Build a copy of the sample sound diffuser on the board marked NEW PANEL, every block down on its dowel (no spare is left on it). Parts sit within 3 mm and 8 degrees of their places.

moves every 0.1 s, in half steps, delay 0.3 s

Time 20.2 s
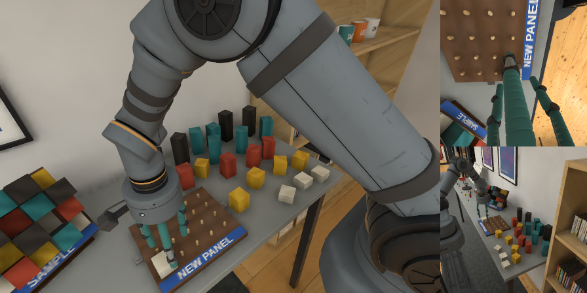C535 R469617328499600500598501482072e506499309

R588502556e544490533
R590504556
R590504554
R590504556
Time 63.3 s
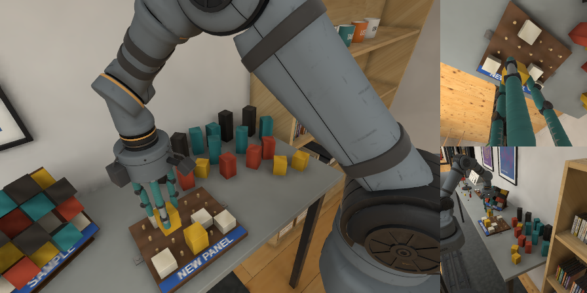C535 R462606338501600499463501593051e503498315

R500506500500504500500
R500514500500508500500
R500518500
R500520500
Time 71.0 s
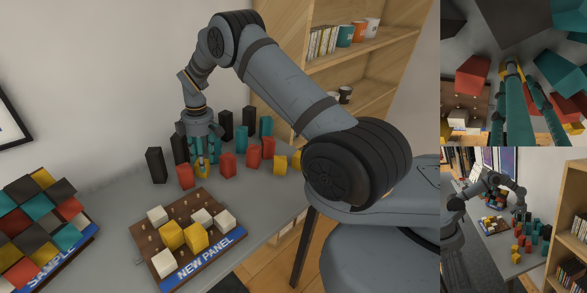C535 R479625408499600501497499600051e507519365

R498408494500498500500
R493412484500494498500
R488424475498490498500
R481440461498486498500e500474464
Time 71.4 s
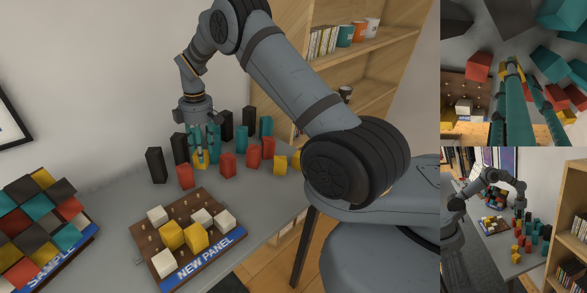C535 R479610407499600501497499600051e509510361

R477458449498482500500
R469472434500476500500
R464486420500470498500
R460502413500468498500
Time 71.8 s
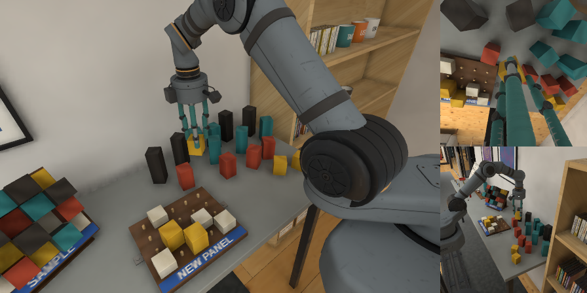C535 R475595401499600500488499599051e510503354

R458514407500466500500
R457522405498464500500
R460524407498466500500
R460528409500466500500
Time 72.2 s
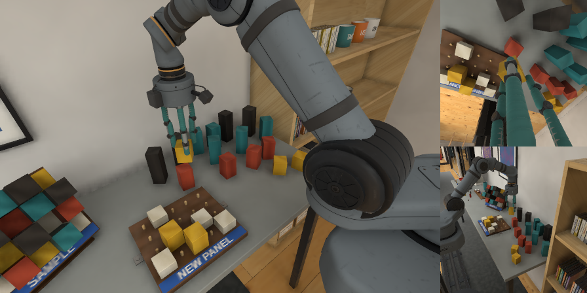C535 R467593383499600501466499594051e506500342

R458528409500466500500
R460528409500468500500e472514448
R460528413498468500500e476516447
R467522426500472500500
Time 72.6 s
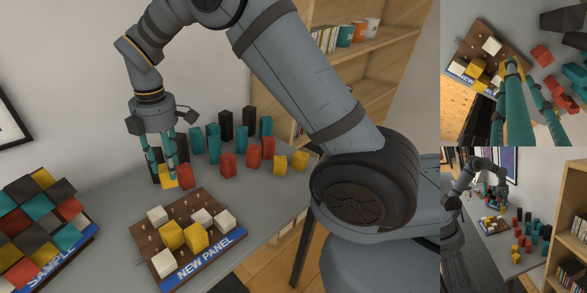C535 R458599363500600500443499582051e501500331

R474518442500478500500
R481514459498484500500
R488508475498490502500
R495502488
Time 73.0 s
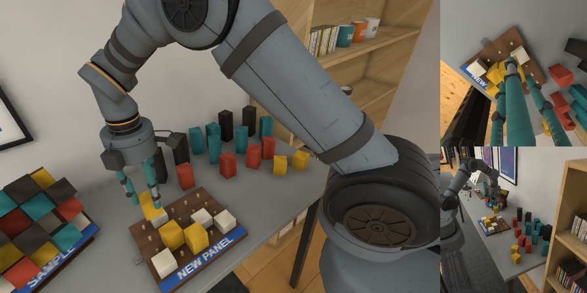C535 R450604346500600500426500567051e495503321

hold
hold
hold
R496502502500496500500
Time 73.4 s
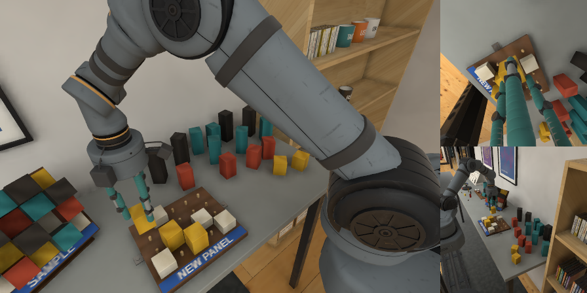C535 R447606341499600500422500562051e495504319

R494504502500492500500
R496506502
R500510500
R502514500
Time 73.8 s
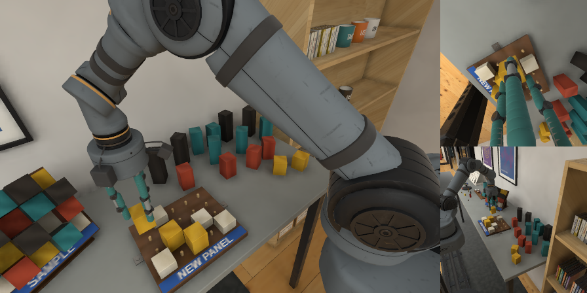C535 R447606341499600500420500561051e494504320

R500520500
R500526498
R500532496
R500530496
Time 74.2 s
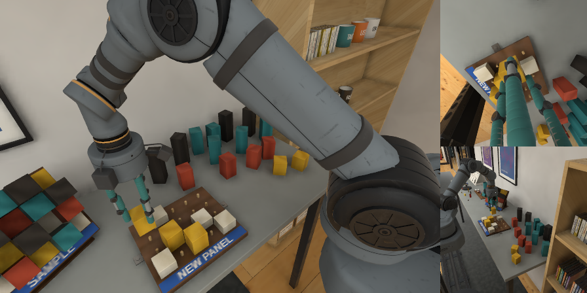C535 R447609341499600500420500559051e493506320

R500524498
R502520500
R502518502
R502518502
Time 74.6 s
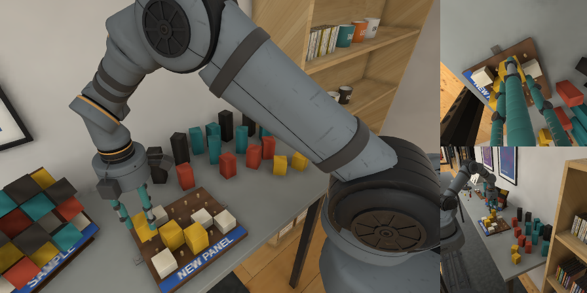C535 R447615341499600500420500559051e491509321

R502522500
R500522500
R500518500
R500510500
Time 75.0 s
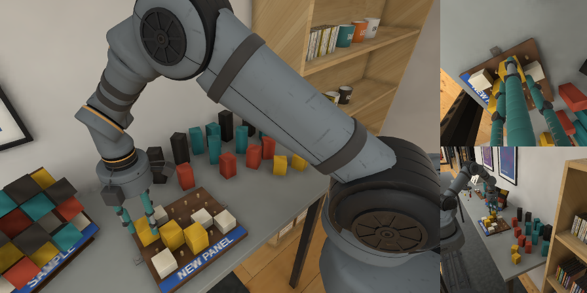C535 R447620341499600500420500560051e490511321

hold
hold
R500504500500500500510
R500504500500500500507
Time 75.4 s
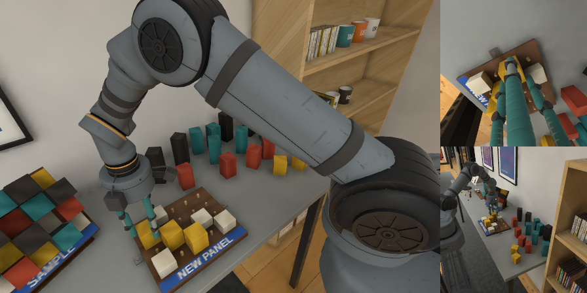C535 R447622341499600500420499560051e489512322

hold
hold
hold
hold
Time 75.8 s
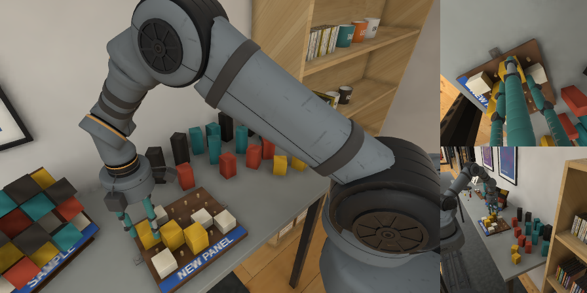C535 R447623341499600500420500559058e489512322

hold
R500492500
R500480500500500500514
R502462500
R504448502
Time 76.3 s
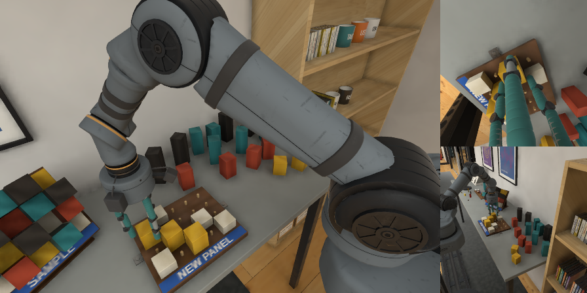C535 R447622341499600500420500560058e489512321

R513446509
R523452516500502498500
R540460527500506498500
R557466538500506500500
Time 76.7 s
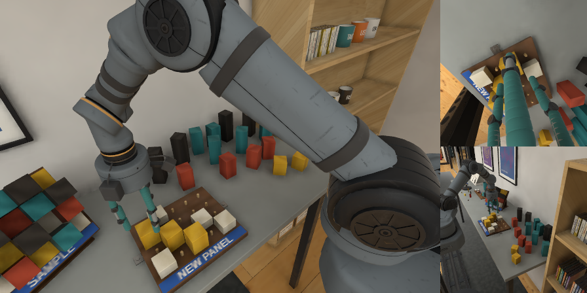C535 R448612342499600500420499559072e493506321

R572476549500506500500
R582488555500508498500e546478521
R586498558500508498500
R586502558500508498500
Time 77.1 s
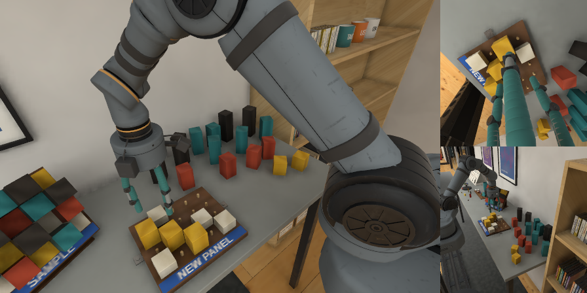C535 R460605349499600500422499563072e502498324

R586506558500508498500
R588510558500508498500
R588510558500508498500
R586508556500510498500
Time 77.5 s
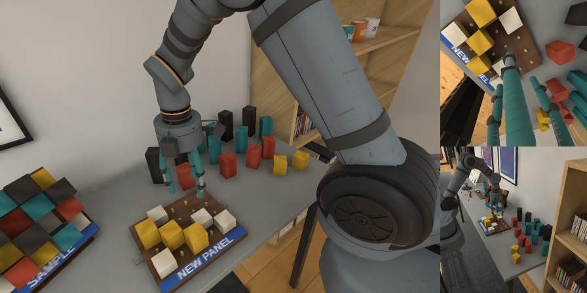C535 R479605362499600500426499567072e512494330

R586508558500510498500
R586510558500508498500
R586510558502508498500e537504538
R588510558502508498500e539506535
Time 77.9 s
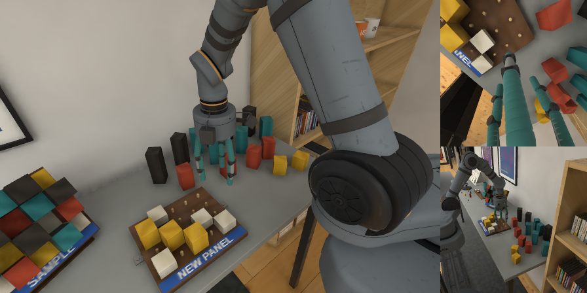C535 R498607374499600500431499572072e521492338

R588510558500508498500
R586510558500508498500
R586510560502508498500
R584510556502508498500
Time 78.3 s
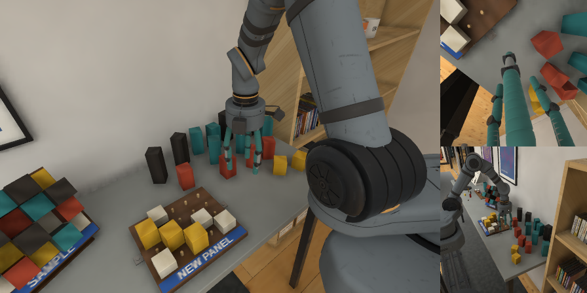C535 R518609386499600500435499576072e530493348

R582508553500508500500
R576508551500508500500
R561512542502506498500
R544518529502504498500
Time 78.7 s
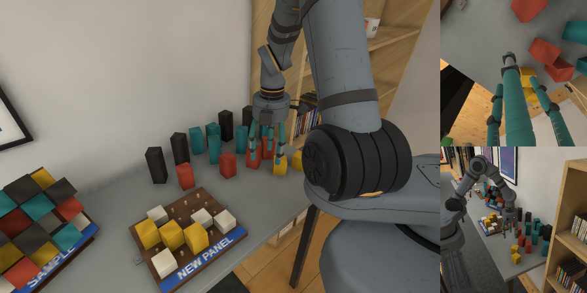C535 R536612398499600500440500580072e539494359

R525518516
R511516507500502500500
R504510504
hold
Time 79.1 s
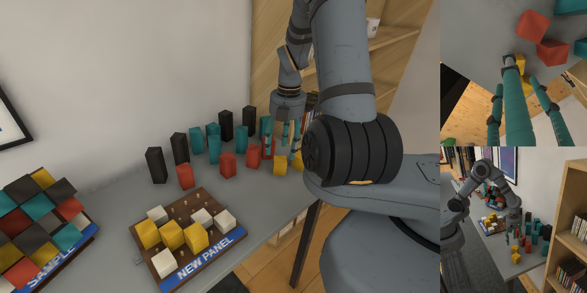C535 R547615405500600500442500582072e545497366

hold
hold
hold
R498516498
